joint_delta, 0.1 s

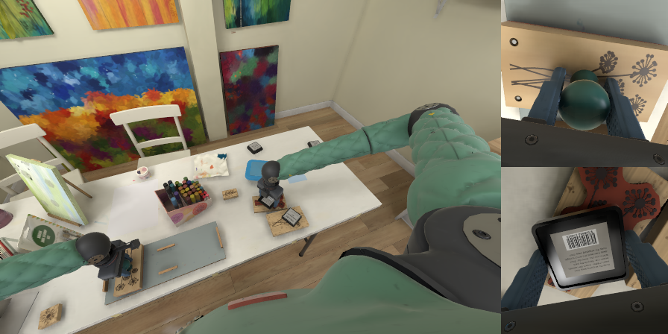R joints 69 57 -111 117 -121 63 -48, 551 -278 40, 0 0 -100, -88 -47 0, 75. L joints 65 68 -111 126 53 -62 -27, 464 335 54, 0 0 -100, -99 12 0, 38. Torso joints 817. Base. Camera 133 -28 833, 61 -23 -76, -35 -94 0

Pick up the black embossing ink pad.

R500500500500501501500490 L497498498496497504499462 B500500500
